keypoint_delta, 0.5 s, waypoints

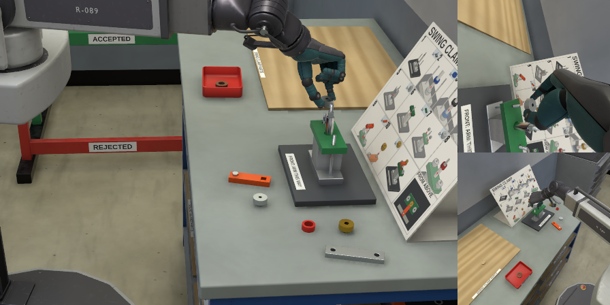R 214 643 1333, 29 92 -25, 72 -4 70, 5, tips 15 28 122, 16 64 123, 7 33 70, -8 29 65, -17 31 57. Camera 1661, 1 50 86, 100 -3 0

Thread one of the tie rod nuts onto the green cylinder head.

R499518501503500504496500497t502517495i501486497m500500501r500500499l500500501
